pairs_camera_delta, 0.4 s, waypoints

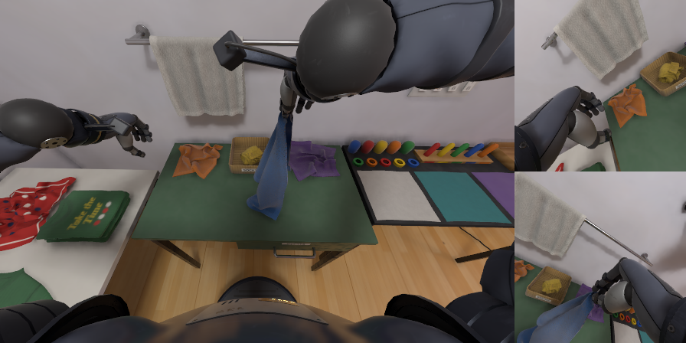R 61 -135 363, -4 33 94, 13 -93 33, 0, tips 14 35 124, 22 50 126, 5 48 126, -13 47 122, -28 49 109. L -319 -73 482, 0 47 88, 0 88 -47, 36, tips 15 -21 124, 21 -72 125, 4 -72 126, -13 -73 122, -28 -74 109. Base. Head 0 52. Camera 1457, 0 -62 -79

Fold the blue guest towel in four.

R: position x=+17 y=+6 z=+30 rotation rx=+0.0 ry=+0.1 rz=+0.0 thumb thumb_x=+5 thumb_y=+34 thumb_z=-17 index index_x=-4 index_y=-22 index_z=-11 middle middle_x=+0 middle_y=-11 middle_z=-6 ring ring_x=+0 ring_y=+1 ring_z=+0 little little_x=+0 little_y=+0 little_z=+0 | L: position x=+0 y=+0 z=+0 grip=+1 thumb thumb_x=+0 thumb_y=+0 thumb_z=+0 index index_x=+0 index_y=+0 index_z=+0 middle middle_x=+0 middle_y=+0 middle_z=+0 ring ring_x=+0 ring_y=+0 ring_z=+0 little little_x=+0 little_y=+0 little_z=+0 | head pan=+0.1 tilt=+0.0
